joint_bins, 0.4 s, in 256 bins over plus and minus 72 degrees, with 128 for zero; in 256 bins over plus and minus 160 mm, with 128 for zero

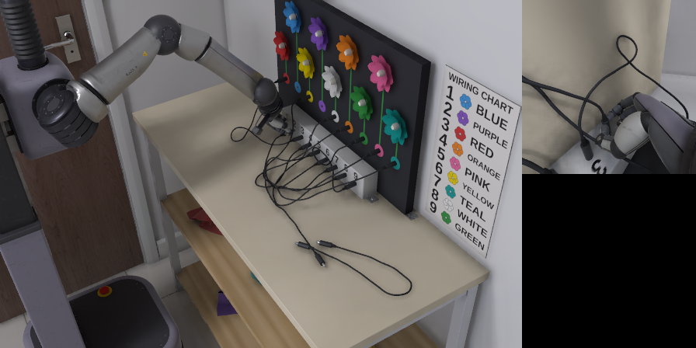R joints 118 -13 -18 79 -100 36 14, 627 -142 29, 54 -32 -78, 0 93 -38, 2, tips 14 27 91, 15 47 92, 5 37 53, -9 36 47. Torso joints 724. Base. Camera -100 -1376 1013, 36 70 -62, 87 -50 -6

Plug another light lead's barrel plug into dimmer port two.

127 128 127 125 126 129 131 0 129 134 125 129 123 124 128 128 128 128 128 128 128 128 128 128
